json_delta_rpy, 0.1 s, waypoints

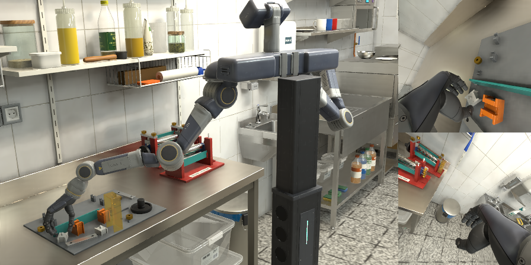R 281 -459 361, 0 0 -100, 100 0 0, 39, tips 15 20 125, 21 74 125, 4 75 126, -12 74 122, -28 76 109. L 268 795 51, -17 5 -98, -47 -88 3, 38, tips 15 -20 124, 21 -73 125, 4 -73 125, -12 -74 122, -27 -76 109. Base. Camera -1162 1144 768, 80 -54 -26, -56 -83 -3

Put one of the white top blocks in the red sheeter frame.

{"right": {"position": {"x": 0.0, "y": -0.4, "z": -0.1}, "rotation": {"roll": -0.4, "pitch": -0.1, "yaw": 0.3}, "thumb": {"thumb_x": -0.1, "thumb_y": 0.0, "thumb_z": 0.0}, "index": {"index_x": 0.0, "index_y": 0.1, "index_z": 0.0}, "middle": {"middle_x": 0.0, "middle_y": -0.2, "middle_z": 0.0}, "ring": {"ring_x": 0.0, "ring_y": -0.2, "ring_z": 0.0}, "little": {"little_x": -0.1, "little_y": -0.5, "little_z": 0.0}}, "left": {"position": {"x": 0.8, "y": 0.3, "z": -24.2}, "rotation": {"roll": 0.1, "pitch": 0.0, "yaw": 0.0}, "grip": 0.40, "thumb": {"thumb_x": 0.1, "thumb_y": 0.5, "thumb_z": 0.0}, "index": {"index_x": 0.0, "index_y": -0.3, "index_z": 0.0}, "middle": {"middle_x": 0.0, "middle_y": 0.7, "middle_z": 0.3}, "ring": {"ring_x": 0.0, "ring_y": 0.2, "ring_z": -0.7}, "little": {"little_x": -0.1, "little_y": -0.5, "little_z": 0.0}}, "base": {"forward": -0.1, "left": 0.0, "turn_left": 0.0}}
